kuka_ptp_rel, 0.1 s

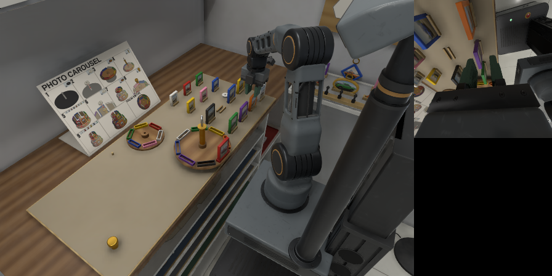R joints 48 10 110 0 60 45, 329 -293 143, 0 1 -100, -100 5 0, 27. Torso joints 443. Base. Camera -9 590 770, 39 -61 -69, -85 -53 -1

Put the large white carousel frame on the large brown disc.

PTP_REL {A1 1.89, A2 3.77, A3 -5.05, A4 0.13, A5 1.22, A6 -2.20}
